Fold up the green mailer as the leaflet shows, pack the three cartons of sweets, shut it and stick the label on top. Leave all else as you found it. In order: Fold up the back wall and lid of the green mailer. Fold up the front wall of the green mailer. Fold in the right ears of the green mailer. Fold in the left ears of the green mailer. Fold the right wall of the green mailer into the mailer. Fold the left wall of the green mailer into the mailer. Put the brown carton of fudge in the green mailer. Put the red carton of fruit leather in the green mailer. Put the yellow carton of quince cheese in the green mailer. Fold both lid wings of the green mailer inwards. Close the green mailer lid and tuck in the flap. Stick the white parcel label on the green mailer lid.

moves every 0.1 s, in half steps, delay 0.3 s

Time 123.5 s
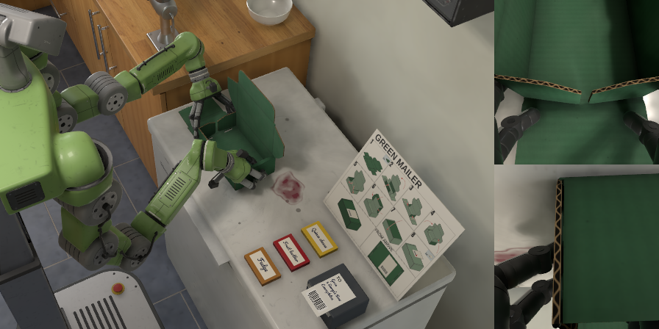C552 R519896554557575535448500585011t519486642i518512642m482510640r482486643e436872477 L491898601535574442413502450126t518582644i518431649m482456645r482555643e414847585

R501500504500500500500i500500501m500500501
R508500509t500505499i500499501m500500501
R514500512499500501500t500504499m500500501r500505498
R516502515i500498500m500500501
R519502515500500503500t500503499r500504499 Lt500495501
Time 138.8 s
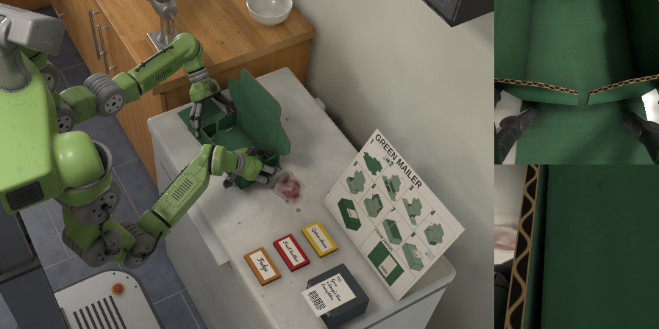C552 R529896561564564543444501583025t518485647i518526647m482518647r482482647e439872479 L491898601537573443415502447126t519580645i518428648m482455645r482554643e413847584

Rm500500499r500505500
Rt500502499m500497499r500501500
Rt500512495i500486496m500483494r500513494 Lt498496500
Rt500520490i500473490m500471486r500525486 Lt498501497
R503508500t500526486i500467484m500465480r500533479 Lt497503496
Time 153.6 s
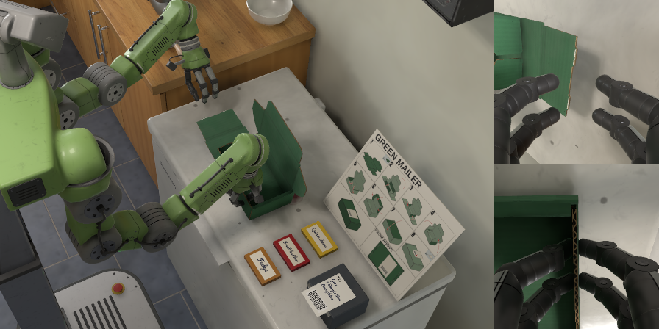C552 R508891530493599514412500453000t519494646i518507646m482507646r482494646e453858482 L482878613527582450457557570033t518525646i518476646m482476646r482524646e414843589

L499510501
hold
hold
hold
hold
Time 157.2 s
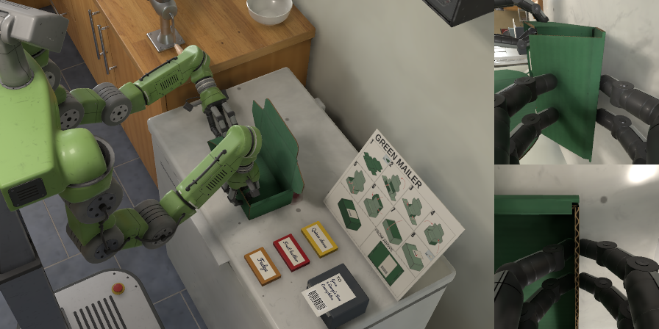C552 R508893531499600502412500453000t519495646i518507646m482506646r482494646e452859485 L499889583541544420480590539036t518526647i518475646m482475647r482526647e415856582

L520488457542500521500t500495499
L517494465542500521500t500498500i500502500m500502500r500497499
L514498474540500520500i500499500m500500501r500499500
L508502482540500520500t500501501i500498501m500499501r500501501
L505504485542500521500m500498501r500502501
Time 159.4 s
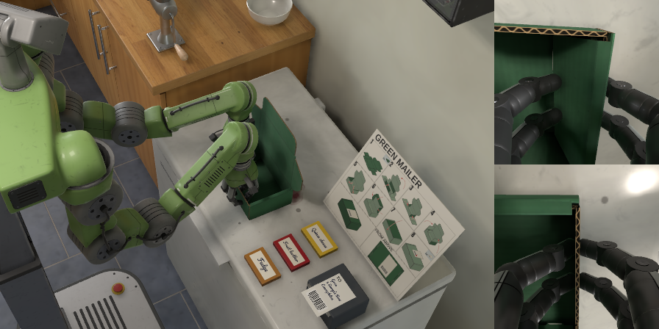C552 R508894532501600499411501454000t519495646i518507646m482506646r482494646e452859486 L506896571500600501454499589022t518521646i518483645m482482645r482520645e431850559

L496520501t500485495i500517493m500520492r500478492
L496522501t500484494i500519492m500521491r500478491
L494522503t500484494i500520491m500522490r500477490
L493522504t500483494i500521491m500523490r500476490
L493522504t500482493i500522490m500524489r500475489
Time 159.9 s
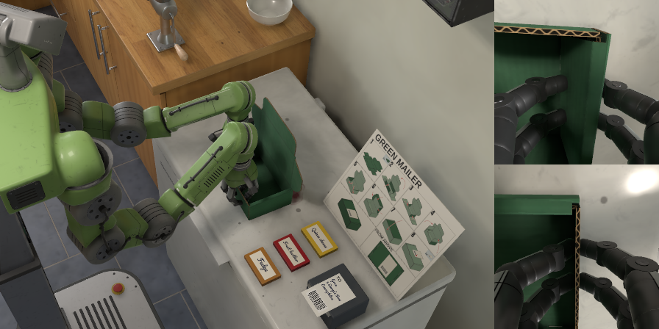C552 R507894532501600499411501454000t519495646i518507646m482506646r482494646e452860487 L506896571501600501454500589017t518519645i518485644m482484644r482518645e431850560

Re497482497 L494522505i500523489m500525488r500474488
Re497482497 L493522507t500481492i500524488m500526487r500473487
Re497482497
Re497482497 L496518501t500483493i500521491m500522490r500474488
hold
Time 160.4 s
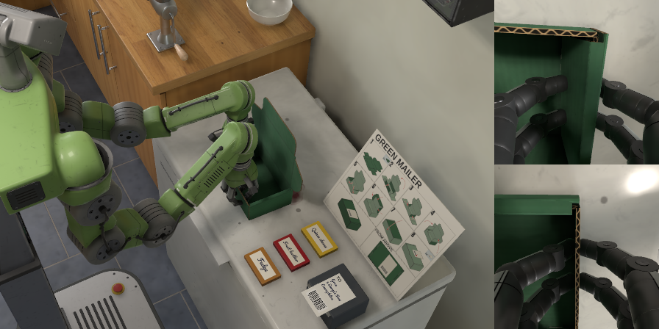C552 R507894532501600499411501454000t519495646i518507646m482506646r482494646e452860487 L506897572501600501454500589012t519516644i518488643m482487643r482515643e431851560

Lt500484493i500521490m500523489
hold
L496516501
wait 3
L494514500t500492497i500512495m500513495r500487495
Re494484497 L496510498t500500499i500501500m500501500r500499500e497508500
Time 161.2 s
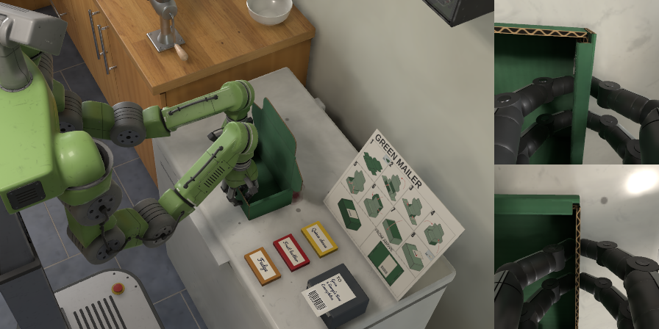C552 R508894532501600499411501454000t519495646i518507646m482506646r482494646e452860486 L505897573501600501454500589003t519511643i518492642m482491643r482510643e431851560

L496508498t500501500i500499500m500499500r500501500
L496508498t500501500i500499500m500499500r500501500
L496504498t500501500i500498500m500498500r500501500
L497498500t500502500i500498500m500498500r500502500
L497496500t500510501i500488502m500488501r500510501
L499494499t500513502i500487503m500487502r500513502
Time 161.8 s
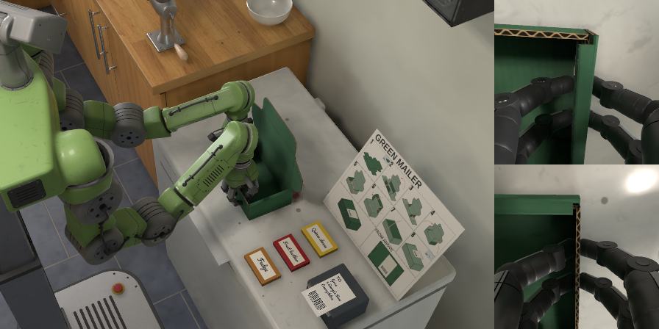C552 R508894532501600499411501454000t519495646i518507646m482506646r482494645e451857486 L505898573500600501454500589008t519514644i518490643m482489643r482513643e431851560

Lt500509502i500488503m500489502r500511502
Li500492502m500493502r500506502
hold
Lt500500501
hold
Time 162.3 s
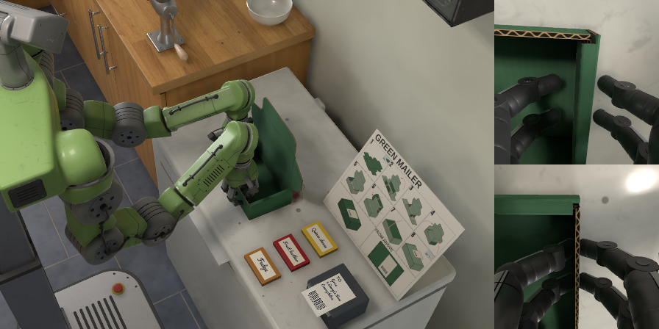C552 R508894532501600499411501453000t519495646i518507646m482506646r482494645e451857486 L505897572500600500454500589034t519526646i518477646m482476645r482525645e431851560

hold
L497498503
hold
L496500501
hold
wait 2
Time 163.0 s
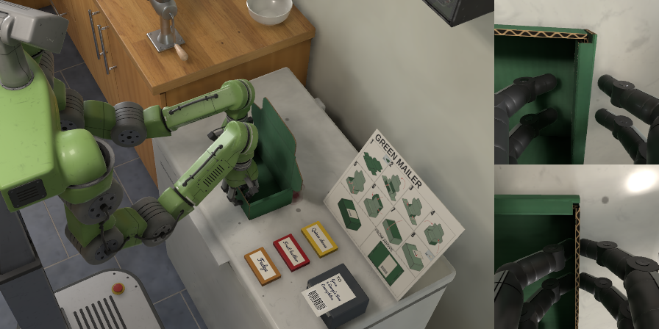C552 R508894532501600499411501453000t519495646i518507646m482506646r482494645e451857486 L505897573500600500454500589037t519527647i518474646m482474646r482527646e431851560

Rt499511494i500482491m500483491r500517491 L500472503r500499500
Rt500499500i500499500m500499500r500501500 L503446506500502500500
R497502500499500501500i500501500m500501500r500499500 L505434506500504500500
R499500499499502501500t500499500i500501500m500501500r500499500 L502436509500504500500
R500500500501504501500t500499500i500502500m500502500r500499500 L495452521
R500498500t500498500i500502500m500502500r500498500 L487476531500502500500
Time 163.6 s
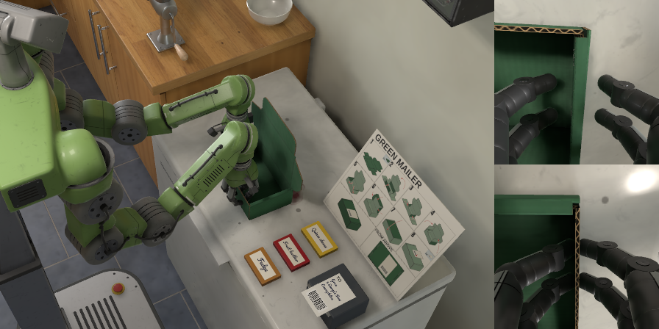C552 R508894532501600499411501453000t519493646i518508646m482507646r482492646e451857486 L505889573500600500455500589037t519527647i518474646m482474646r482526646e432846561

R500496500500504500500t500490500i500509500m500509500r500491500 L486502526
R500490497501504499500t500485500i500514500m500515500r500486500 L489518518
R499470499503502494500t500482500i500518500m500518500r500482500 L493524507
R499448496506502489500t500482500i500518500m500518500r500481500 L496524501m500500501
R501440486506512489500t500482500i500519500m500518500r500481500 L496532501
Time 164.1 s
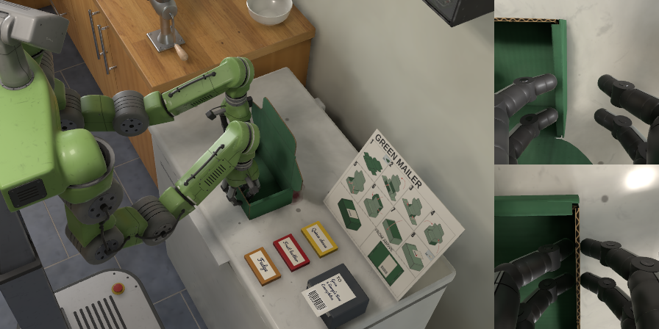C552 R508893532500600499410500456012t519486646i518514646m482514646r482487646e452856486 L504883579500600500457500590037t519527647i518474646m482474646r482526646e432844563

R505444476505526490500t500482500i500519500m500518500r500481500 L496538501i500498502m500498502
R513468461503546497500t500483500i500519500m500519500r500481500 L494540503i500496504m500496503
R518490446501560504500t500483500i500519500m500519500r500481500 L494534503i500494505m500494504
R519502439501568507500t500483500i500518500m500519500r500481500 L496512501i500491506m500491505
R519502439500568506500t500485500i500518500m500518500r500482500 L493486501i500488506m500489505
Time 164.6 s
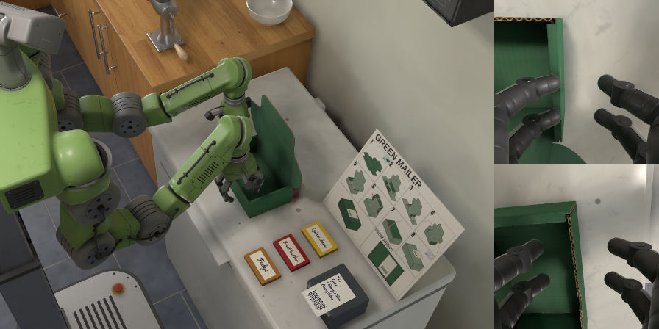C552 R508880528510599504405510470069t519457646i518542647m482541647r482459646e449851482 L504884580503600499457502590031t519527647i518479643m482479644r482526646e432845564

R517500436500568506500t500488501i500514500m500515500r500484500 L483462511503502503500i500490504m500491503
R511498435501568504500t500492501r500491500 L474438516503508500500i500495501m500497500
R508496435500568503500t500494500 L478436518500524497500i500502499m500502499
R510496434500568503500t500496499 L489446518499542496500i500504498m500504498
R514500433501568504500t500499499 L501456518499550493500i500504498
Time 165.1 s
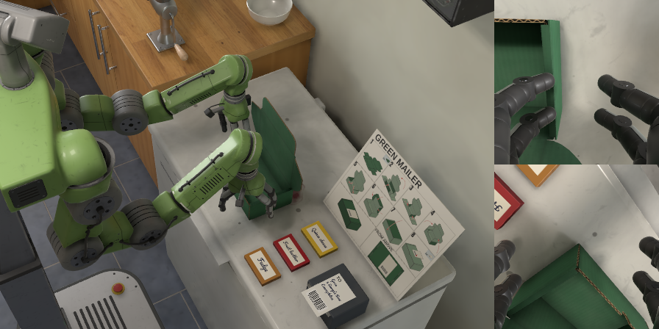C552 R514880511505600501406504533121t519433647i518570647m482569647r482430647e447846475 L502879582500600499458501591041t519527647i518470649m482470648r482526646e430840564

R518506431501566504500 L506466516499550493500
R523518427501554504500 L511470515497550494500
R524530429500538503500 L511468512497552494500
R521534440499518501500 L509466513498550491500
R516532455 L508468512498550491500
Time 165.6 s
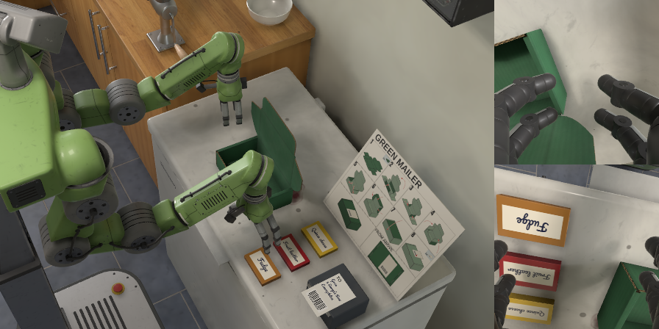C552 R518881492501600500444501583126t519429646i518571647m482571647r482429647e447842470 L502866586505600497497503600037t519527647i518473647m482474646r482526646e431834568

R507520478 L507470513498550491500
L508470514498550491500
L509468513497550494500
L509468513497550494500
L509468513498550491500
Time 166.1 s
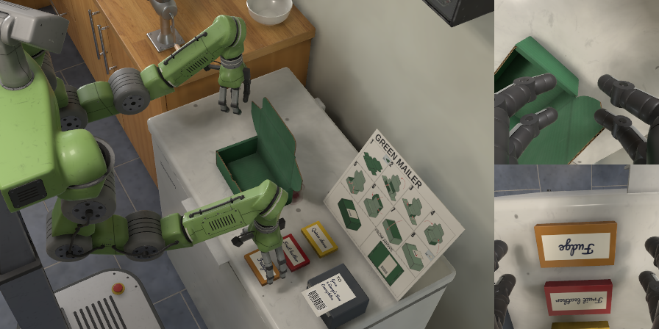C552 R523888480499600500454500589126t519429646i518571647m482571647r482429647e449846468 L505858590509599491544504590037t519527647i518474647m482474646r482526646e433827572

R499500499 L509470513498550491500
L509468513498550491500
L508470512499546493500
L504482507499528496500
L499492501500510497500
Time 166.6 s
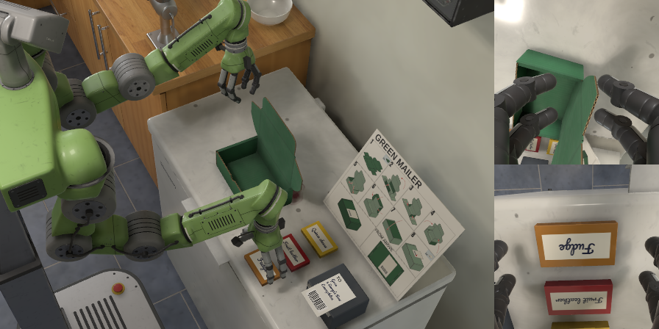C552 R523888480500600500454500589126t519429646i518571647m482571647r482429647e449846468 L508850593509598483581502559037t519527647i518474647m482474646r482526646e437817576

R497498500
hold
L497500500
hold
R499500501
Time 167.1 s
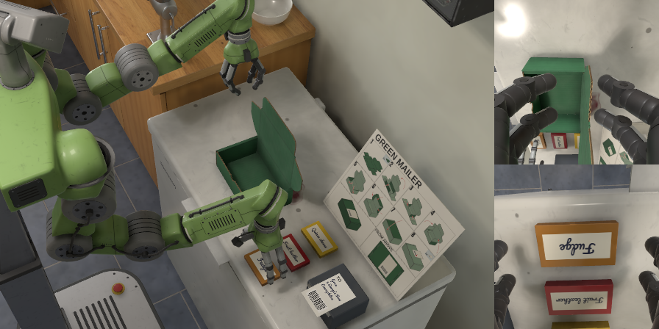C552 R523888480500600500454500589126t519429646i518571647m482571647r482429647e449846468 L510847594509598481590500543037t519527647i518474647m482474646r482526646e438815577

R497500503
hold
hold
R497498500
hold
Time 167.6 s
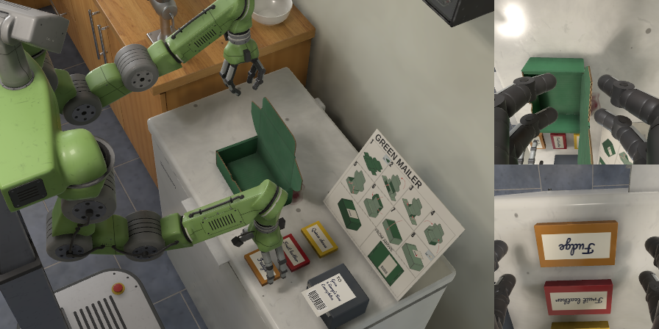C552 R522889481500600500454500589126t519429646i518571647m482571647r482429647e449846468 L510847594509598481590500544037t519527647i518474647m482474646r482526646e438815577

R500512500500498500500t500506500i500495500m500495500r500505500
R501538499501498499500t500512500i500490500m500490500r500511500 L497498500
R501554499t500511500i500489500m500489500r500511500
R500554500t500508500i500490499m500490499r500511499
R500538500t500505500i500490499m500490499r500511499
R497516500t500504500i500489500m500489500r500510500
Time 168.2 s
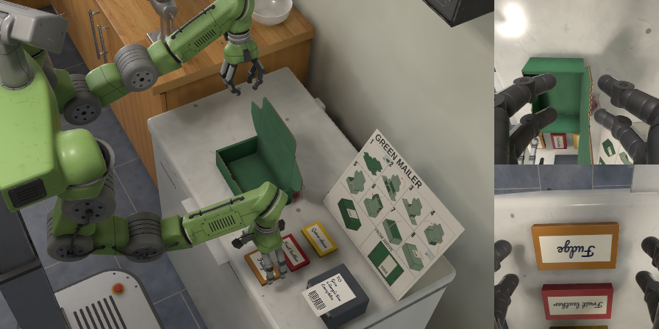C552 R523894481500600500453500588109t519438647i518563647m482563647r482437647e448850468 L510847594509598481590500544037t519527647i518474647m482474646r482526646e438815577

Rt500502500i500499500m500499500r500502500
Rt500501501i500489501m500489501r500512501
Rt500509502i500478501m500478501r500523501
Rt500515501i500470499m500470499r500531499
Rt500515501i500472499r500531499
